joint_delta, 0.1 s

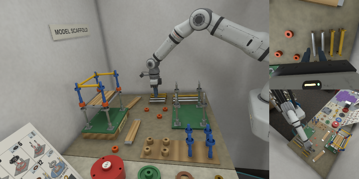R joints 7 52 80 0 48 -22, 694 -79 872, 0 0 -100, 27 -96 0, 26. Torso joints 528. Base. Camera 263 864 1317, 50 -79 -35, -86 -49 -14

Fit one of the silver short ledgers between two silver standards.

R499521503500476501500 B500500500
